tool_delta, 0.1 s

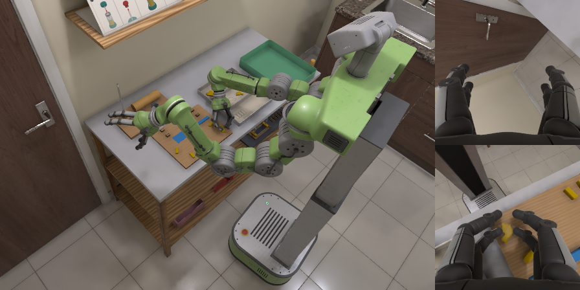R 133 1288 1044, 20 79 -58, -95 0 -32, 17, tips 18 -16 146, 18 16 147, -18 18 147, -18 -17 147. L -256 972 742, -75 65 11, 63 76 -13, 126, tips 18 74 147, 18 -74 147, -18 -74 147, -18 74 147. Base. Camera 2190, 6 81 58, 100 -8 0

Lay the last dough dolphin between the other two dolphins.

R495500507500500500501t500500500i500500500m500499500r500500500 L500500500500500500500 B500500500
